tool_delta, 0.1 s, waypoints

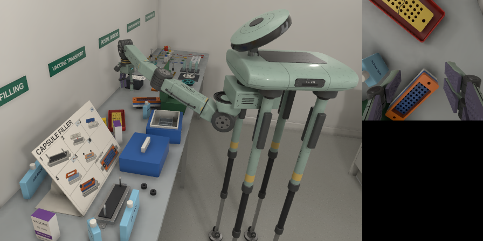R -285 649 1574, 1 100 0, -77 1 64, 64. Base. Camera 820, 3 48 88, 100 -6 0

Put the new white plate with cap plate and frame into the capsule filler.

R389475511499500547500 B500499500
